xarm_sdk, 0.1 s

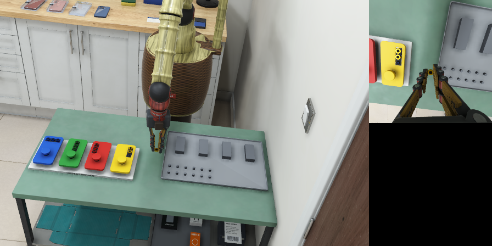R 626 16 102, 0 1 -100, -27 96 1, 15. Base. Camera 1853 208 1220, -78 -6 -62, -14 99 9
arm.set_servo_cartesian([626.2, 16.0, 102.0, 179.7, 0.1, -164.2])
arm.set_gripper_position(97)
base.move(0.0, 0.0, 0.0)

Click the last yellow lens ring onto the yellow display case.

arm.set_servo_cartesian([631.8, -34.8, 100.2, 180.4, 0.3, -174.2])
arm.set_gripper_position(3)
base.move(0.1, 0.0, 0.0)
